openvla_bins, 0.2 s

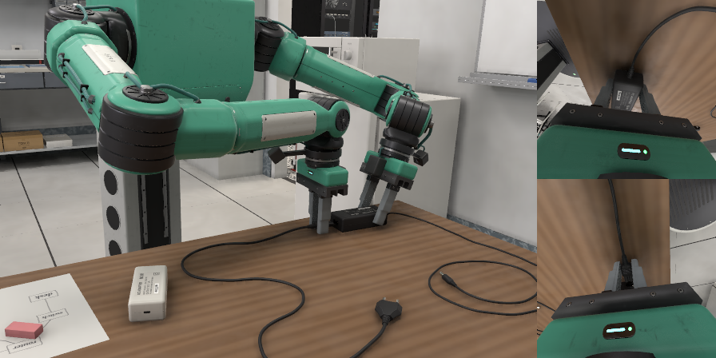R 97 88 963, -2 96 27, -43 -26 86, 19. L 208 71 1014, -34 94 10, 44 25 -86, 47. Base. Camera 360, 2 -96 -27

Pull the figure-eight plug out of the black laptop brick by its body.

125 128 127 128 129 126 0 128 128 128 128 128 128 85 128 128 128
